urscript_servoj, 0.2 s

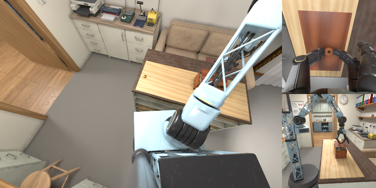R joints 33 41 -17 104 19 39 -41, 519 -476 196, 0 1 -100, 94 -35 -1, 24, tips 0 -25 176, 30 96 176, 0 23 178, -30 96 176. Torso joints 662. Camera 2 199 952, 43 -2 -90, -5 -100 0
servoj([0.5796, 0.7183, -0.2992, 1.8067, 0.3236, 0.6723, -0.7082])
rq_move(214)
set_thumb([0.000, -0.025, 0.176])
set_index([0.030, 0.096, 0.176])
set_middle([0.000, 0.023, 0.178])
set_ring([-0.030, 0.096, 0.176])
set_torso([0.662])

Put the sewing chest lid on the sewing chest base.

servoj([0.5823, 0.7243, -0.2964, 1.8057, 0.3254, 0.6666, -0.7102])
rq_move(239)
set_thumb([0.000, -0.014, 0.172])
set_middle([0.000, 0.006, 0.172])
set_ring([-0.030, 0.095, 0.176])
